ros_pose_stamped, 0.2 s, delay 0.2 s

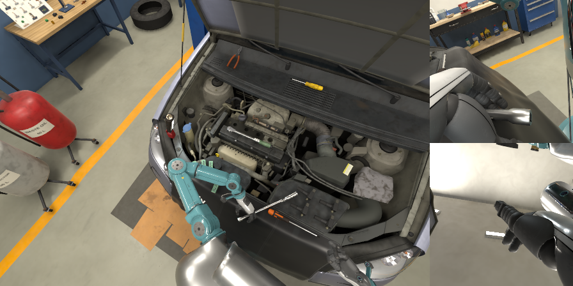R 461 -79 1296, 30 42 86, -75 65 -6, 0, tips 65 96 80, 23 80 105, 5 84 111. L 286 215 875, -32 -24 -92, -47 88 -7, 49, tips 15 -14 124, 21 -78 125, 4 -77 125. Base. Camera 137 110 2006, 19 44 -88, 87 -50 -7
right_pose: {position: {x: 0.4610, y: -0.0792, z: 1.2962}, orientation: {x: -0.138, y: 0.231, z: 0.392, w: 0.880}}
right_gripper: {position: 0.0000}
right_thumb: {thumb_x: 0.0648, thumb_y: 0.0958, thumb_z: 0.0798}
right_index: {index_x: 0.0231, index_y: 0.0801, index_z: 0.1048}
right_middle: {middle_x: 0.0049, middle_y: 0.0843, middle_z: 0.1111}
left_pose: {position: {x: 0.2858, y: 0.2152, z: 0.8750}, orientation: {x: 0.233, y: -0.951, z: 0.081, w: 0.189}}
left_gripper: {position: 0.0491}
left_thumb: {thumb_x: 0.0155, thumb_y: -0.0136, thumb_z: 0.1244}
left_index: {index_x: 0.0210, index_y: -0.0780, index_z: 0.1253}
left_middle: {middle_x: 0.0038, middle_y: -0.0774, middle_z: 0.1252}
base: {forward: 0.0000, left: 0.0000, turn_left: 0.000}

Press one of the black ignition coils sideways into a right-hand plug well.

right_thumb: {thumb_x: 0.0644, thumb_y: 0.0955, thumb_z: 0.0798}
right_index: {index_x: 0.0229, index_y: 0.0807, index_z: 0.1050}
right_middle: {middle_x: 0.0049, middle_y: 0.0848, middle_z: 0.1115}
left_pose: {position: {x: 0.2860, y: 0.2158, z: 0.8774}, orientation: {x: 0.233, y: -0.951, z: 0.081, w: 0.189}}
left_gripper: {position: 0.0458}
left_thumb: {thumb_x: 0.0147, thumb_y: -0.0162, thumb_z: 0.1244}
left_index: {index_x: 0.0206, index_y: -0.0779, index_z: 0.1251}
left_middle: {middle_x: 0.0039, middle_y: -0.0774, middle_z: 0.1252}
base: {forward: -0.0001, left: 0.0000, turn_left: 0.000}
